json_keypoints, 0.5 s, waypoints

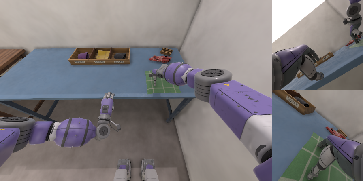R 658 -153 19, 1 0 -100, 100 5 1, 96, tips 15 -10 124, 21 102 126, 4 103 126, -13 104 121. L 434 157 66, 77 0 -64, -64 0 -77, 46, tips 14 -16 124, 21 -77 125, 4 -77 125, -13 -78 121. Base. Head 0 54. Camera 121 0 601, 59 0 -81, 0 -100 0
{"right": {"points": [656.3, -153.3, 139.4, 600.1, -155.5, 18.6, 715.9, -150.0, 20.3], "thumb": [14.7, -9.7, 123.7], "index": [21.3, 101.6, 125.6], "middle": [4.1, 103.2, 125.6], "ring": [-12.7, 104.0, 121.5]}, "left": {"points": [341.9, 157.4, 143.3, 412.8, 157.4, 41.0, 455.2, 157.4, 91.7], "thumb": [14.4, -16.3, 124.1], "index": [21.5, -77.1, 125.5], "middle": [3.6, -77.5, 125.3], "ring": [-12.6, -77.9, 121.5]}, "base": [0.0, 0.0, 0.000], "head": [-0.001, 0.943]}

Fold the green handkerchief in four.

{"right": {"points": [656.4, -153.4, 134.1, 600.1, -155.6, 13.3, 715.9, -150.2, 14.9], "thumb": [14.8, -9.9, 124.1], "index": [21.3, 103.7, 125.4], "middle": [4.2, 103.1, 125.5], "ring": [-12.6, 103.6, 121.9]}, "left": {"points": [342.1, 157.3, 143.5, 412.8, 157.2, 41.0, 455.3, 157.2, 91.8], "thumb": [14.5, -16.0, 124.1], "index": [21.4, -77.3, 125.5], "middle": [3.7, -77.0, 125.2], "ring": [-12.6, -77.8, 121.7]}, "base": [0.2, 0.3, 0.000], "head": [-0.002, 0.942]}
